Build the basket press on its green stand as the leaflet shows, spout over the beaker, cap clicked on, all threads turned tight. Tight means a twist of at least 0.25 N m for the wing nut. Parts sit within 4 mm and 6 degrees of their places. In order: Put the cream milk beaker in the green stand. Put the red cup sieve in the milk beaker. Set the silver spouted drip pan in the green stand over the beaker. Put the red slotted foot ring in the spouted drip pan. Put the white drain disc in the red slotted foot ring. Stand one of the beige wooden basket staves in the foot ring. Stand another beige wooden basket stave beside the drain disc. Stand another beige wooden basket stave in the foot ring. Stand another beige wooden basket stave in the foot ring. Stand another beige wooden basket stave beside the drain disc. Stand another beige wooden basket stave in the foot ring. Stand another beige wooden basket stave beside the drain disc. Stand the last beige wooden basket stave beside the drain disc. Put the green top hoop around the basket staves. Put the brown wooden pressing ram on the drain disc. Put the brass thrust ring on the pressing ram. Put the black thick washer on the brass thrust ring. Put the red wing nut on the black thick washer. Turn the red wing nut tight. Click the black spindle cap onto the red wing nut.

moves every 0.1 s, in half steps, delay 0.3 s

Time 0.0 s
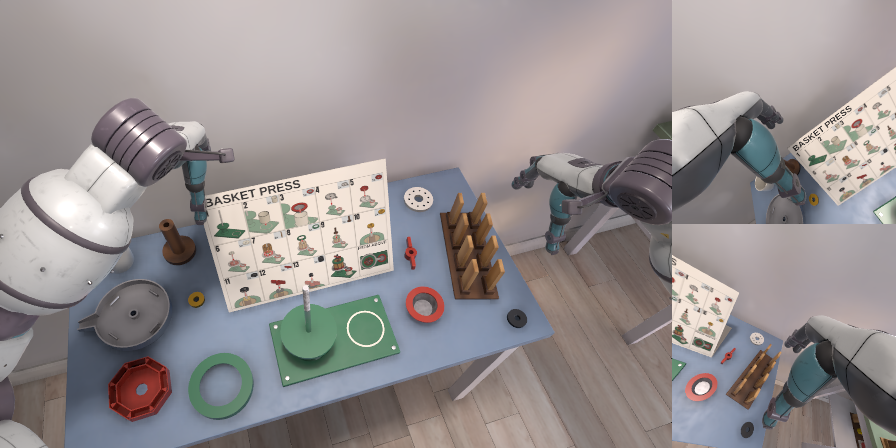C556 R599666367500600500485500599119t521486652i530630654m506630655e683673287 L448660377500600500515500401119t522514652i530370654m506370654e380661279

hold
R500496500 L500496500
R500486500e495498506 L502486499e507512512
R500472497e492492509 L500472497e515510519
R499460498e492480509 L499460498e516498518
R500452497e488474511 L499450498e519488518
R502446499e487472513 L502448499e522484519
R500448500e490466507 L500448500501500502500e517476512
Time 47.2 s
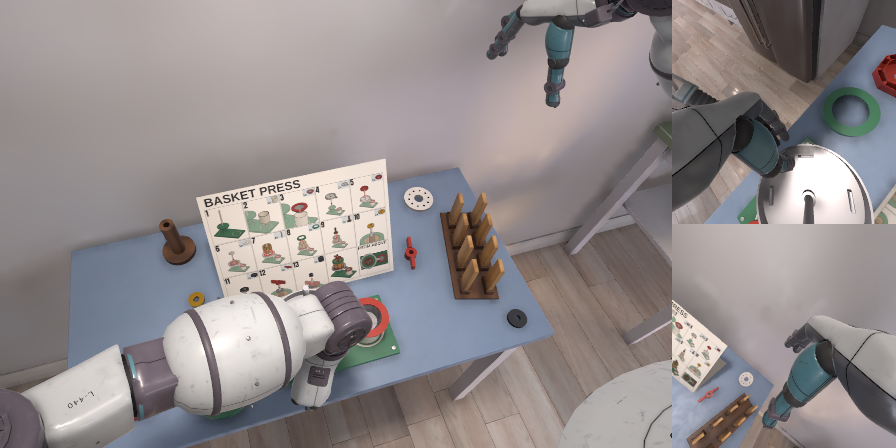C556 R587623410500600500452500588119t521486652i530630654m506630655e687639364 L495726312489590542511459591027t522466653i529418655m506419654e420628261

L493454498500498500500e494468482
L476470495497490500500
L451484495494480499500
L424494495492468499500
L405504494488456497500
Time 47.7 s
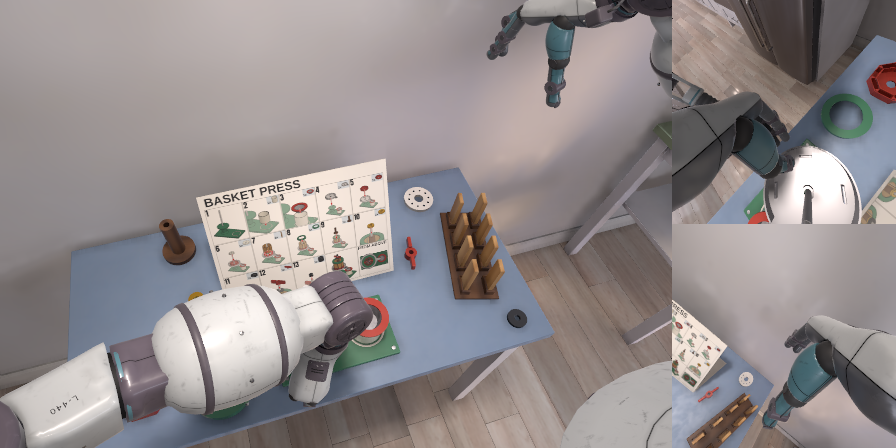C556 R587623410500600500452500588119t521486652i530630654m506630655e687639364 L493716312488590541509460591027t521466653i530418655m505419654e419622257

L395510495485448497500e480510437
Re500500500 L392516497484444495500e483510442
L392518500484442492500e486516445
L390516501486442491500e488516448
L391526495486442491500e489522453
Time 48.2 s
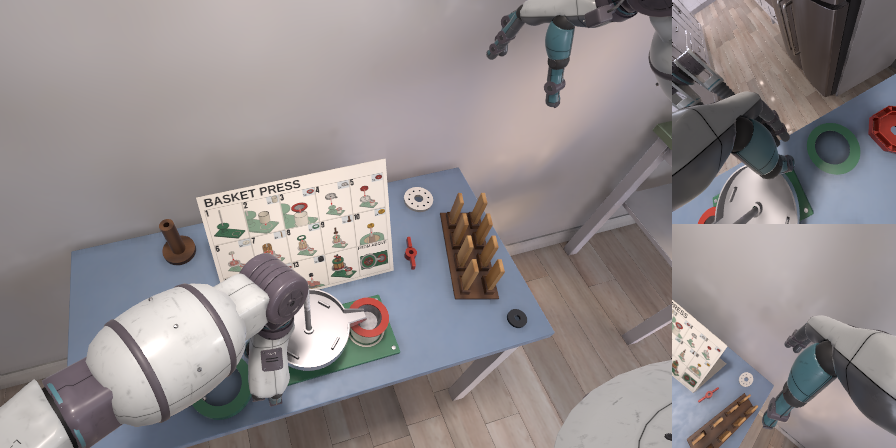C556 R587624410500600499452500588119t521486652i530630654m506630655e687640364 L468718310478595523470471591027t521466653i530418655m506419654e413624240

L389522499489440488500e490524454
L390526498490440487500e492524460
L390530498492440486500e495522466
L392528500493440485500
L392532497495440484500
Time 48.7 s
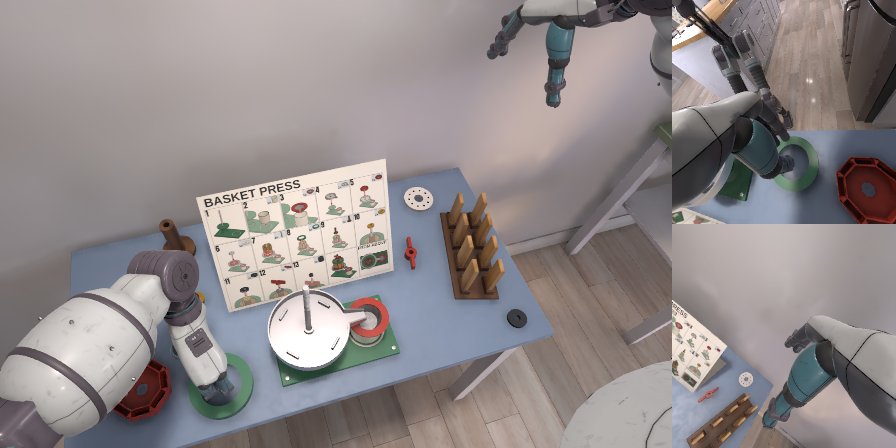C556 R587623410500600500452500588119t521486652i530630654m506630655e687639364 L439723308483599499424487564027t521466653i530419655m506419654e410630228

L394536496498440484500
L395538495499440486500e498530481
L400540494501440484500e499528486
L405542494503440485500e499534488
L420544494505446486500e500536487
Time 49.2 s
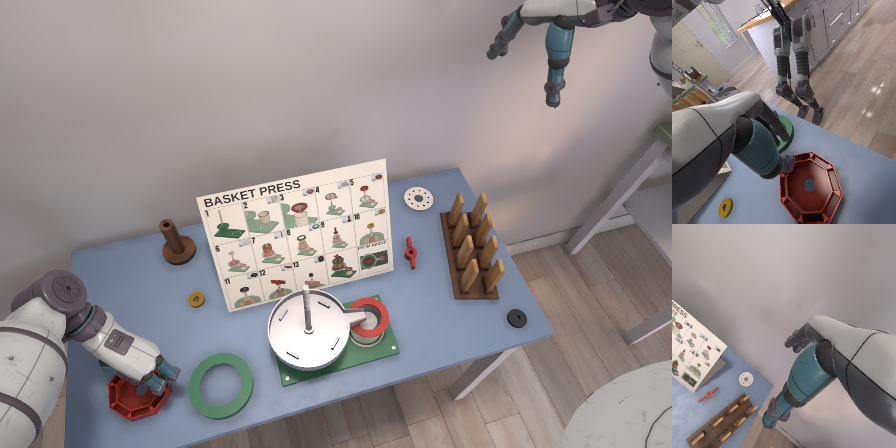C556 R587623410500600500452500588119t521486652i530630654m506630655e687639364 L412732307502599489401503514027t521466653i530419655m506419654e410638222

L438540495506456491500
L462530496505472494500
L486516501503488498500
hold
hold
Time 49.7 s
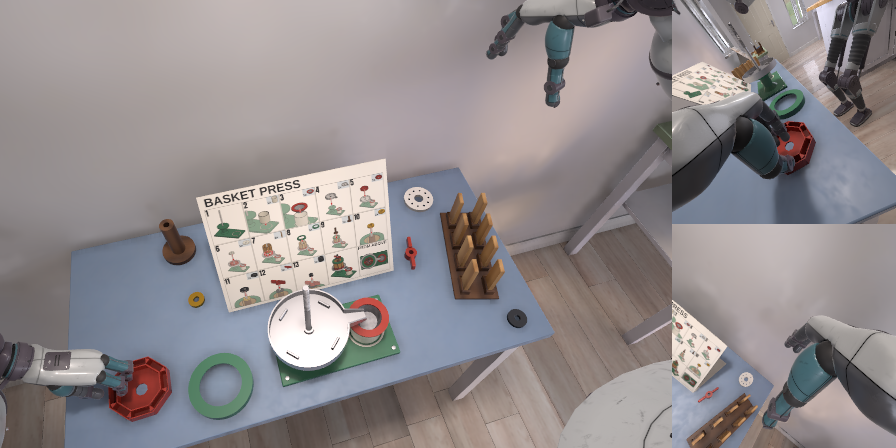C556 R587623410500600500452500588119t521486652i530630654m506630655e687639364 L393742306518598496406516471027t521466653i530419655m506419654e410646220

hold
L502518499
L502534499501500502500
L500538500
L498530501
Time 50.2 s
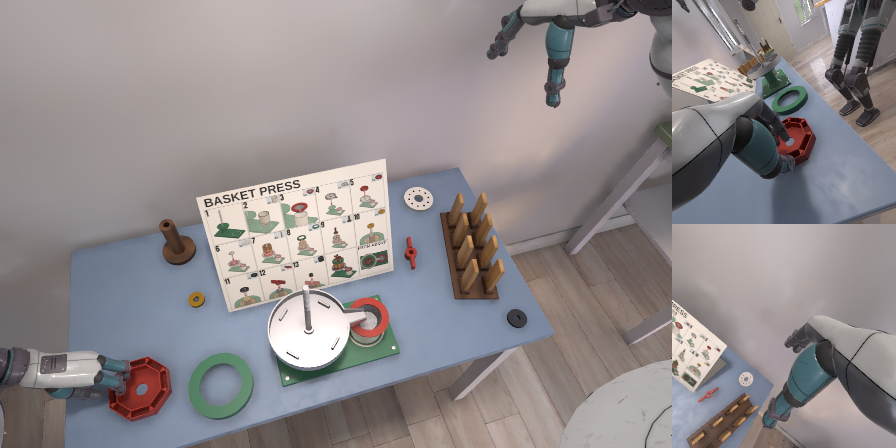C556 R587623410500600500452500588119t521486652i530630654m506630655e687639364 L394743306517598497406516470027t521466653i530419655m506419654e410647220

L501516502
hold
hold
L499500498
Lt500499500i500502500m500501500
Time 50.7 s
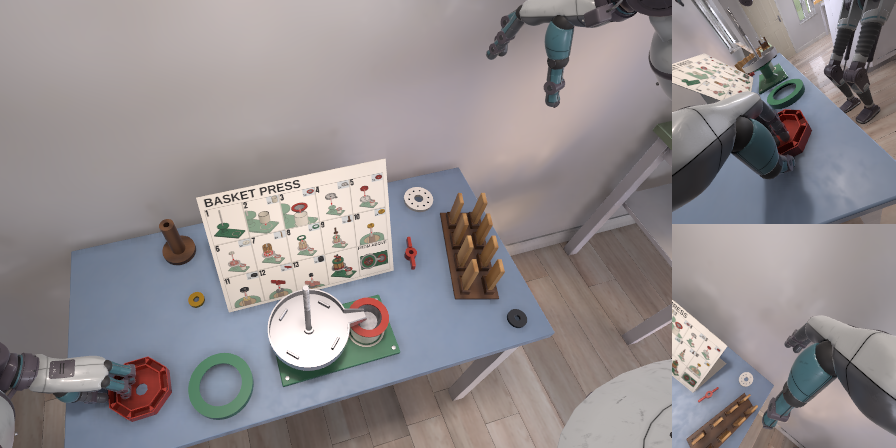C556 R587623410500600500452500588119t521486652i530630654m506630655e687639364 L394750306517598497406515470027t521466653i530419655m506419654e411650222

Lt500496500i500505500m500504500
Li500505500
Lt500496500i500506500m500504500
Lt500496500i500506500m500504500
Lt500496500i500506500m500501500
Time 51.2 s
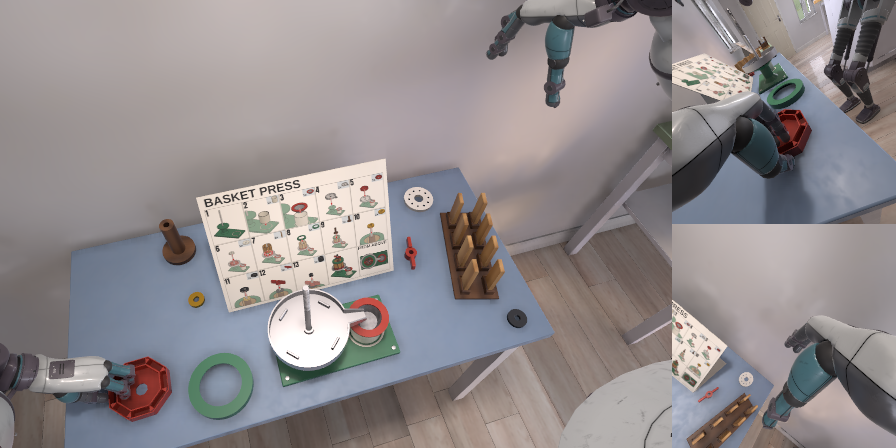C556 R587623410500600500452500588119t521486652i530630654m506630655e687639364 L394750306517599497406515470021t522463653i530423655m506422654e411650222

Lt499500500i500502499
Lt501491497i500507497m500502499
Lt502482494i500512495m501506498
Lt502482494
hold
Lt502484495i499512496
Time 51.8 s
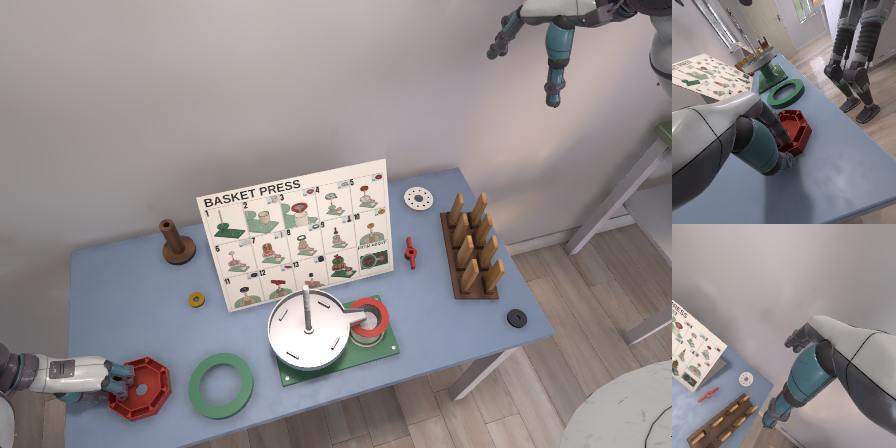C556 R587623410500600500452500588119t521486652i530630654m506630655e687639364 L394750306517599497406515470015t521460653i530427655m506424654e411650222

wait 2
L501498502
L504488502e497488500
L510478503
L524466509
L541458517t502483495i500514495m500505498
L559440528t503481494i500516494m500506497
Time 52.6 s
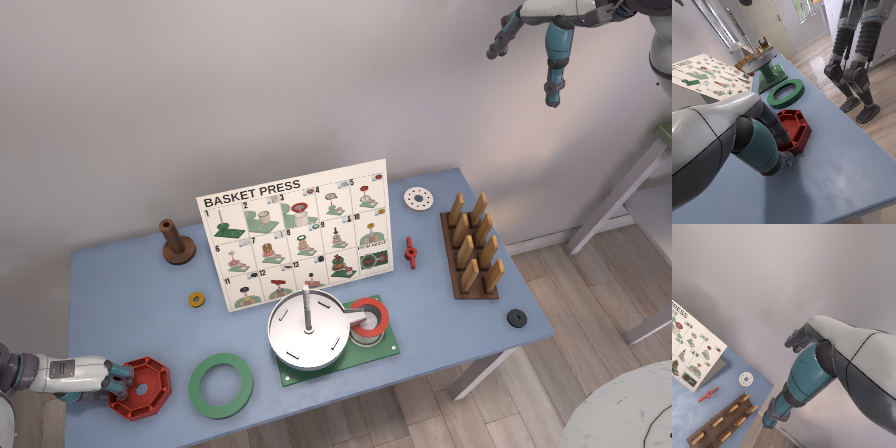C556 R587623410500600500452500588119t521486652i530630654m506630655e687639364 L394749306517599497406515470013t521459652i529427655m506425654e410648221

L569426531t503479493i500518493m500507497e497464477
L574416531t503478492e497460480
L575414529e498462484
L572412525
L569408525
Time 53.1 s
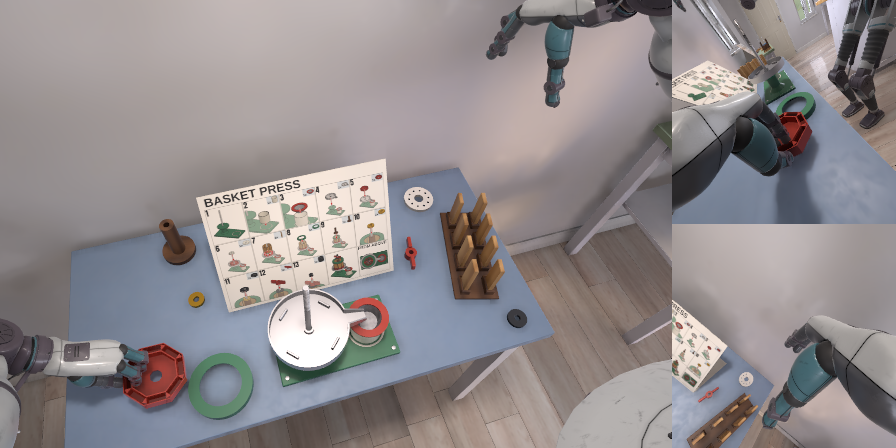C556 R587623410500600500452500588119t521486652i530630654m506630655e687639364 L407734312516599497406514470013t521459652i530426655m506425654e410640215

L570410522
L570408522e499470496
L569406521e500466497
L567406519500502497500e501468502
L567404519e502470506
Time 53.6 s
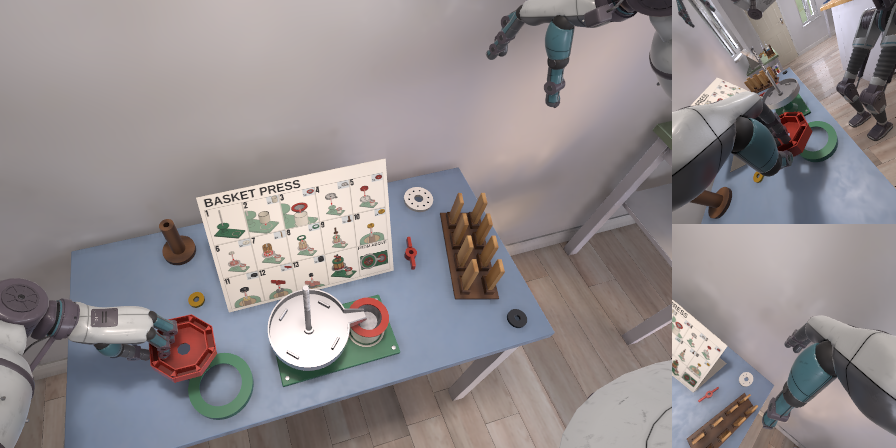C556 R587623410500600500452500588119t521486652i530630654m506630655e687639364 L426711319516599497406514470012t522458652i530426655m506425654e409632211

L569408518e502472509
L571408517e502470509
L572410515e503472510
L578412516e504472515
L582418515500502497500e504470522
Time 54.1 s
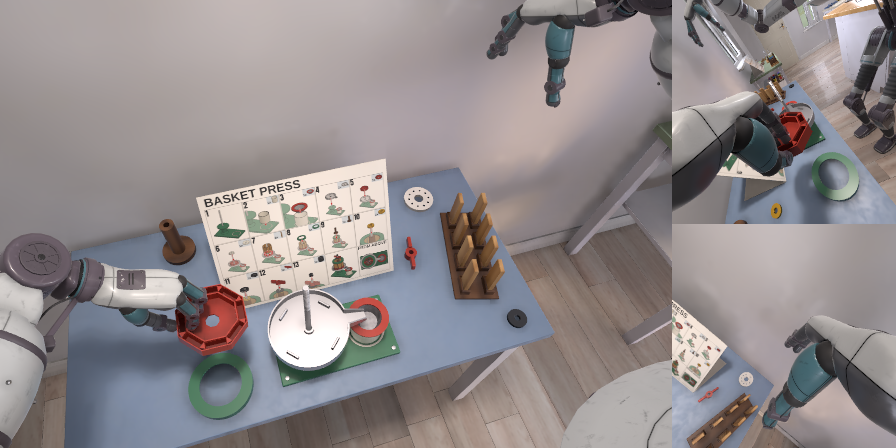C556 R587623410500600500452500588119t521486652i530630654m506630655e687639364 L444687324516599497405514471012t522458652i530426655m506425654e410624212

L587434514e505472526
L588450516500502497500e506472531
L587482514t504478493i499519493
L579504515502502499500
L566528510
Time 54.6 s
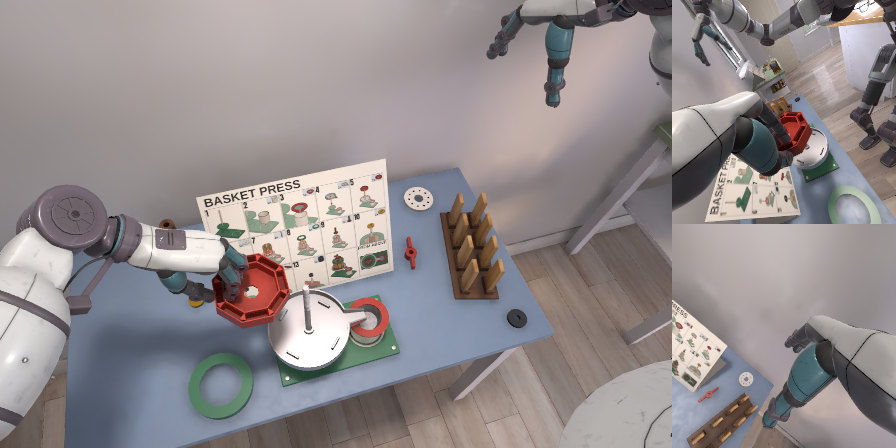C556 R587623410500600500452500588119t521486652i530630654m506630655e687639364 L466667328516599497405514472012t522458652i530426655m506425654e411616218

L549536508500502497500e500508520
L528526504e501504514
hold
hold
hold
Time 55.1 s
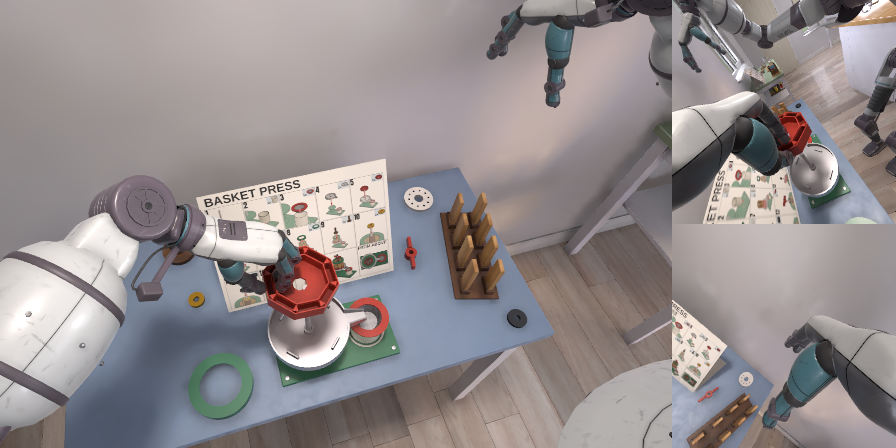C556 R587623410500600500452500588119t521486652i530630654m506630655e687639364 L483671331516599496405514474012t522458652i529426655m506425654e412616225

L499500498504500492500
L496502498506502485500
L493504498506502485500
L493502498503502488500
L497500500
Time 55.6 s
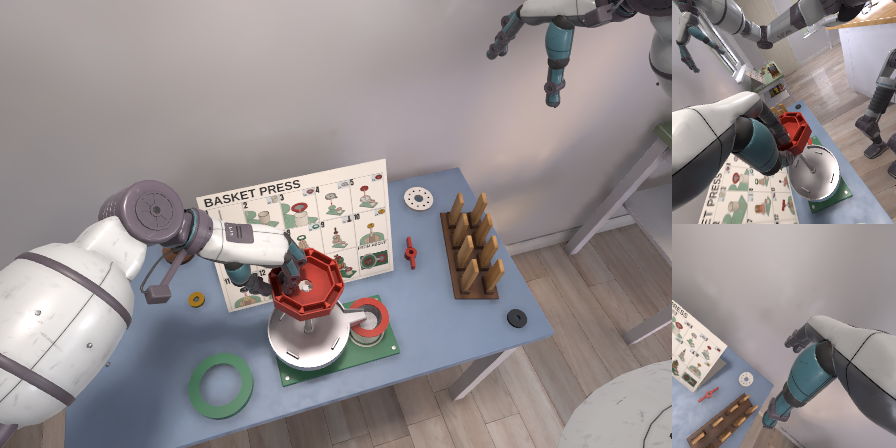C556 R587623410500600500452500588119t521486652i530630654m506630655e687639364 L484671331519598498405518474012t522458652i529426655m506425654e411618224

hold
hold
hold
L500502500
L500506500
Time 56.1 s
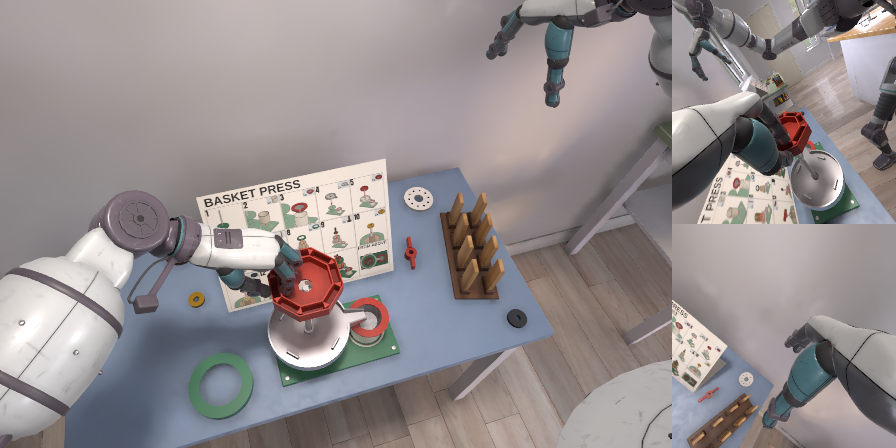C556 R587623410500600500452500588119t521486652i530630654m506630655e687639364 L483672331526597499406525476012t522458652i529426655m506425654e411621223

L500518500
L500532500500500500500e500504503
L500550500
L502560499
L502574499
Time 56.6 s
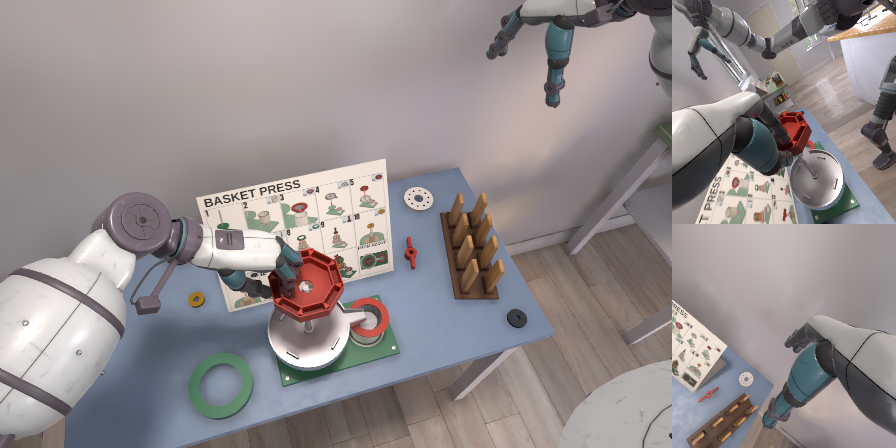C556 R587623410500600500452500588119t521486652i530630654m506630655e687639364 L483675331526597499406525475012t522458652i529426655m506425654e411622223

L500576500e499528508
L498580501e499526508
L500578500e500524510
L500578500e500528510
L499576498e501528512
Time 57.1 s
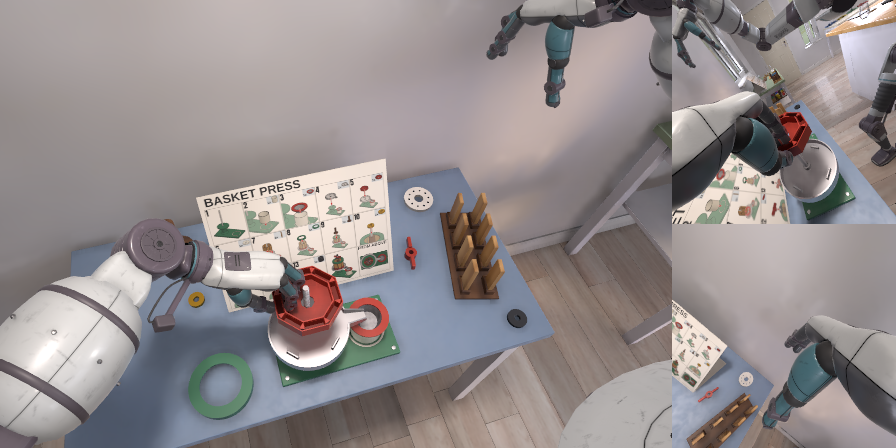C556 R587623410500600500452500588119t521486652i530630654m506630655e687639364 L483693331525597499406524476012t522458652i529426655m506425654e410628225

L500574497
L500560500
L500534500
L500510500
hold
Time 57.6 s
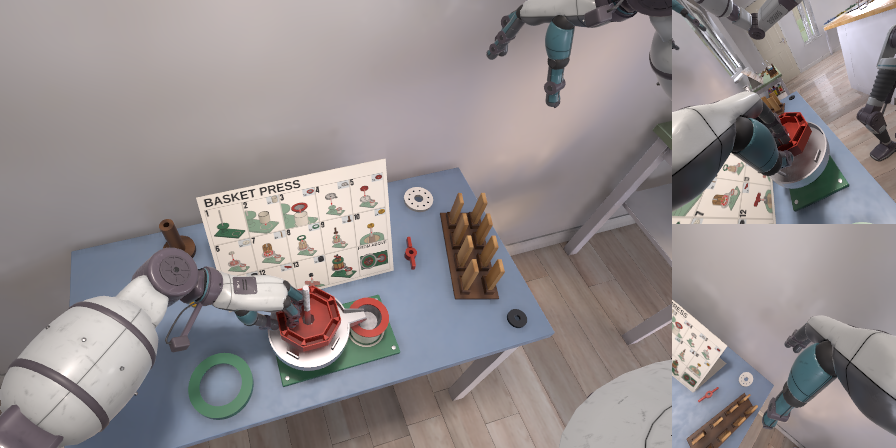C556 R587623410500600500452500588119t521486652i530630654m506630655e687639364 L483713331526597499406525476012t522458652i529426655m506425654e410636228

hold
hold
hold
L499506498
L499514498
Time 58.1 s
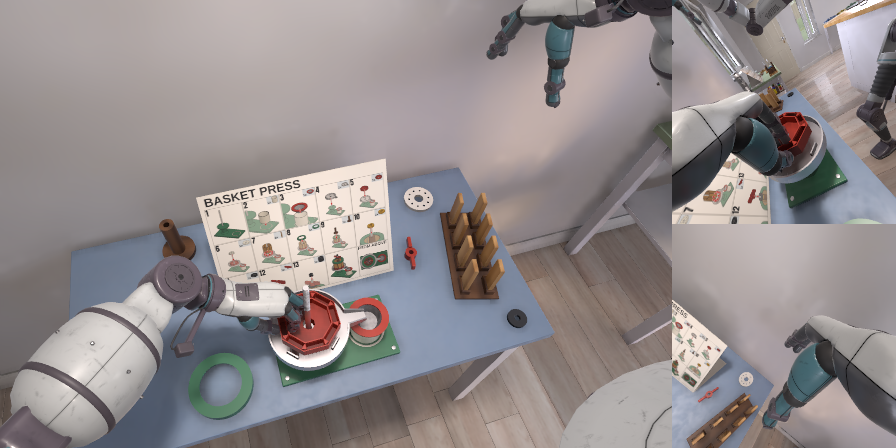C556 R587623410500600500452500588119t521486652i530630654m506630655e687639364 L483716331525597499406524476012t522458652i529426655m506425654e410637228

L500518500
L500516500
L500516500e500500503
L500516500
L501514502
L500514500
